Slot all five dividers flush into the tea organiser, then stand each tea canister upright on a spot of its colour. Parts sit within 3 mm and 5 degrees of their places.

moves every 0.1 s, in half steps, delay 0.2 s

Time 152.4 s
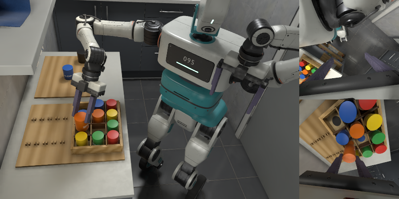C544 R447702422479591463587500451052e439649518 L583650408500600500580500440128e658589406

R500542500
R500536500
R501526502
R500512500
hold
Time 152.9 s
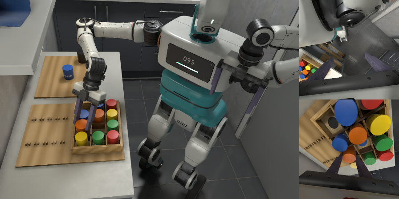C544 R447712422479591463587500451052e440652519 L583650408500600500580500440128e658589406

hold
R500500500500500500511
hold
hold
hold
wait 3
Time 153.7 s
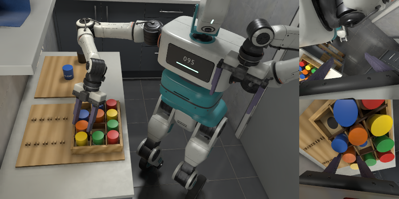C544 R447713422479591463587500451063e440652519 L583650408500600500580500440128e658589406

hold
R499478503500502500500
R494458511502506499500
R482456541505518496500
R470464573508532494500
R465476591507540492500
R462490599509544491505
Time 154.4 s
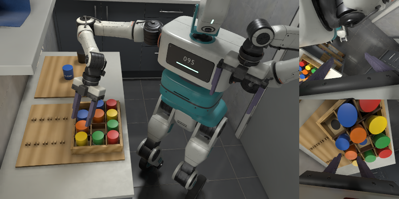C544 R444705429477592468582500443063e440649524 L583650408500600500580500440128e658589406

R462498601509544491500
R462500601509544491500
R462502599508544490500
R463502598506544489500
R463500598506544489500
